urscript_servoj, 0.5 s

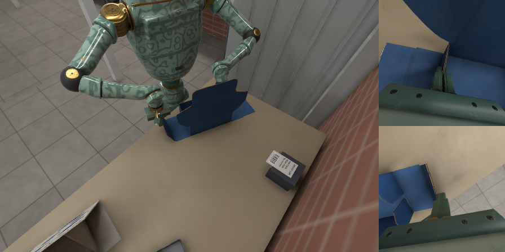R joints 74 57 -101 119 90 -86 103, 356 -249 80, 0 -1 -100, -19 -98 1, 0. L joints 54 36 -89 112 43 -85 101, 442 114 52, 53 -8 -85, -17 -99 0, 2. Torso joints 386. Base. Camera 916 -412 836, -50 30 -81, 54 84 -2
servoj([1.2852, 0.9873, -1.7600, 2.0774, 1.5670, -1.4960, 1.8032]) # right
rq_move(255) # right
servoj([0.9394, 0.6339, -1.5526, 1.9479, 0.7564, -1.4790, 1.7598]) # left
rq_move(250) # left
set_torso([0.386])
set_base([0.000, 0.000, 0.0000])

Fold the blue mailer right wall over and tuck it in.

servoj([1.2652, 0.8690, -1.7607, 2.0258, 1.5460, -1.4998, 1.8771]) # right
servoj([0.9349, 0.6291, -1.5586, 1.9348, 0.7517, -1.4609, 1.7506]) # left
rq_move(254) # left
set_base([0.000, 0.000, 0.0002])
